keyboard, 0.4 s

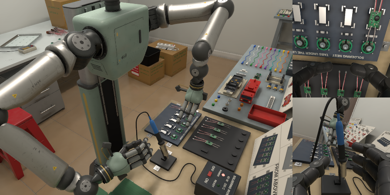R -36 589 542, 75 -10 65, 56 -41 -71, 38, tips 0 -29 145, 23 27 146, 0 27 146, -23 27 147. L 195 659 794, -4 100 -2, 58 4 81, 27, tips 0 23 129, 23 -103 129, 0 -21 131, -23 -103 129. Base. Camera 711, -2 57 82, 100 4 0

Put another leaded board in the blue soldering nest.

L> d30 f4 s84 l1 x1
